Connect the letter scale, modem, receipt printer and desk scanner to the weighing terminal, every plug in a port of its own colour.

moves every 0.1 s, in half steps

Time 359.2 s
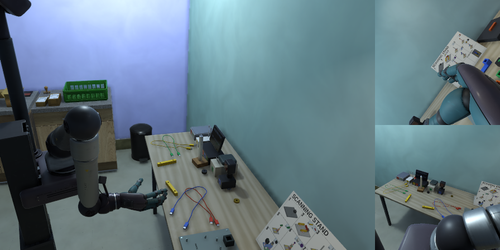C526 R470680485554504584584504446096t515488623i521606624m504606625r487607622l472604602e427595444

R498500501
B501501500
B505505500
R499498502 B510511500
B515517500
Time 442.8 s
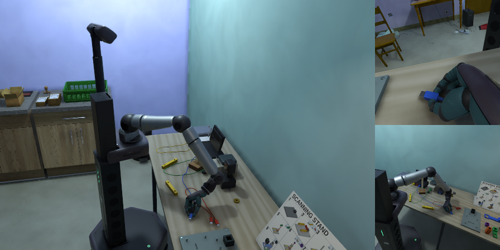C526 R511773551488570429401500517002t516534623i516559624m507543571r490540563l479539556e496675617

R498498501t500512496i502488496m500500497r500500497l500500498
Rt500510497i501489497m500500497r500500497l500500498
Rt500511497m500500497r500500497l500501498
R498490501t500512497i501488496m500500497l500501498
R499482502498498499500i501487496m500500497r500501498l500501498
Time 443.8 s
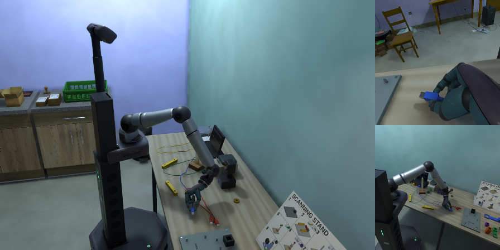C526 R513764554505565424400501495003t515534624i516560625m507544563r491541556l478542551e496662626

R514444556484422498500e492416612
R517460573490418497500
R520474586494416498500t501515495i502485494
R521488597498414499500t501513496i502487495
R525496600500414500500
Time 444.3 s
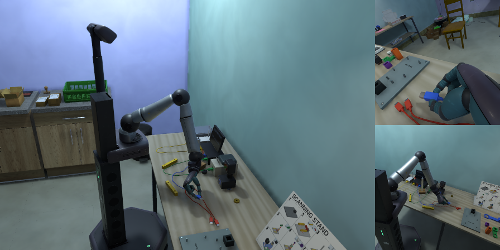C526 R520756570551558437422500438003t515534624i516559625m507545562r490543556l478542551e494648650

R526500601500414500500e489482563
R529500599500414500500e488486528
R533502600500414500500t501515495i502486495e492488500
R539504602501414502500t502518493i503483493
R547518602502416507500t502522492i504480492
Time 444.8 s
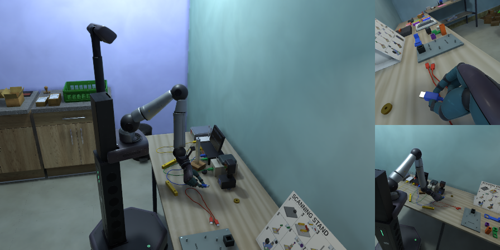C526 R527756593578559479475499403003t515534624i516559625m507545562r490543556l478542551e492645657

R557532596501420511500t503524490i505477489
R557540580500434515500t503527488i504474487
R550542559500452515500t504530486i505471485
R539534538499468512500
R527526524497480510500
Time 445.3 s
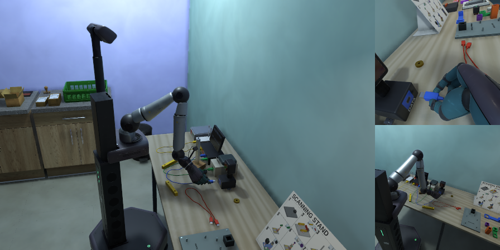C526 R538764611573567514519500402002t515535623i516559625m507545562r490543556l478542551e494648654

R515514512498488506500t503522491i504478490
Rt502514495i503485494m500500499r500501499l500501500
Rt501512496i502488496
hold
Rm500500501
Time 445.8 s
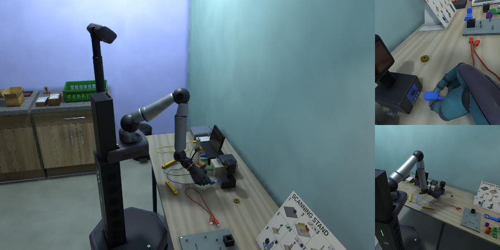C526 R540767612570569518524500403003t515534624i516560625m507545562r490544555l478543550e495649654

R500500500
R510500503502504501500
R517502505502508499500
R521500508502508499500
R517500505
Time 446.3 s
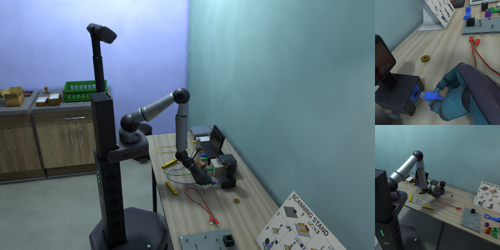C526 R543767613571569516521501402003t515534624i516560625m507545562r490544555l478543550e495649656

R514498504
R512498503
R513498506
R513498506
R509500505
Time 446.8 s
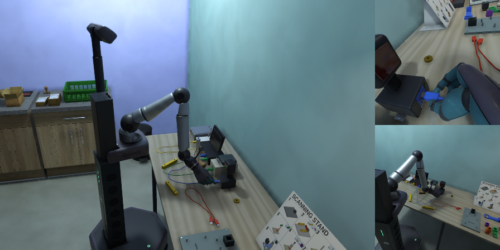C526 R546767614571569516520501402003t515534623i516560625m507545562r490544555l478543550e495649657

Rt503514496i503485495r500500501l501499500
Rt503518494i503482493
Rt504521492i504479491
Rt504524490i504476489
R504498501t504528488i504472486
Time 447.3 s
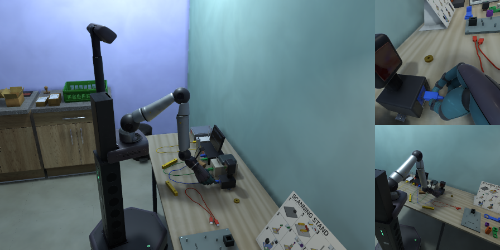C526 R546767614571569515520501402002t516535623i519560625m507545563r490543556l478542551e495650657

R514498508t503529487i502470484
R524498517t505529487
R530498527i505471485
R532498534
R527498530t505528487
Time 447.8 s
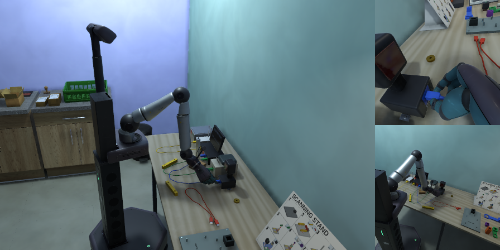C526 R548767616571569514519501402001t514538623i515562625m507545563r490543556l478542551e495650660

R527500522
R518500509
R509500498
R507500498e502502494
hold
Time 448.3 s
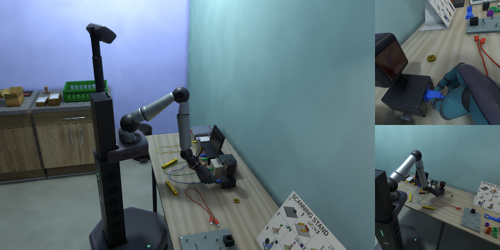C526 R549767616571569515519501402000t513539622i515563625m507545563r490543556l478542551e495649660

hold
hold
R504498501t504520492i504475490
R500498500t501507498i501491498
R496496499t500499500i500501500
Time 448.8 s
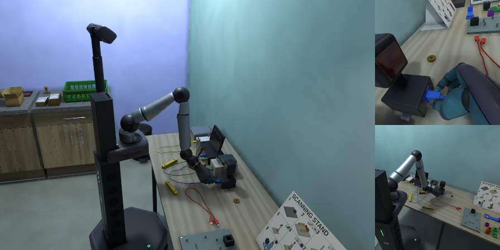C526 R548767616571569515520501402002t512537623i515563625m507545563r490543556l478542551e495650660

R492492500t500497500i500503500
R476478496500500494500t500496500i500504500
R460466487499504489500
R462464463500518485500i500502500
R476470437499538487500t501495501i500499500m500499505r500498503l500499503
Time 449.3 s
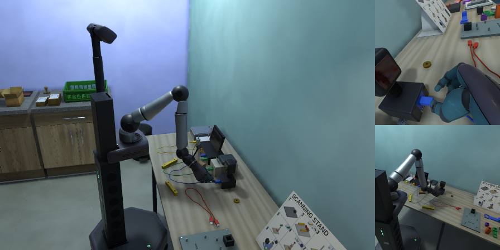C526 R543761612576565511514500401008t512533623i515568625m507545563r490543556l478542551e493647658

R491478412499554489500t502494501i500499500m500498507r500499503
R494482399500564492500m499498507r500498506l501498506
R496488393500568494500t502497501m499498504r500499503l500499503
R495490389499568496500t501498501m500499503
R497496389501568498500m500500502r500500502l500500502
